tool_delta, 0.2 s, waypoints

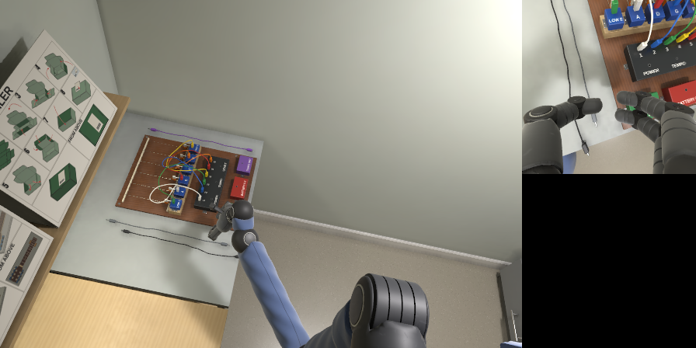R 10 1455 715, -28 92 27, 47 -11 87, 19, tips 0 -22 159, 15 20 160, -15 20 160. Base. Camera 1557, 10 83 55, 99 -12 0

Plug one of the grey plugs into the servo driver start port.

R434473549522463453499t500500500i500500500m500500500 B500501500
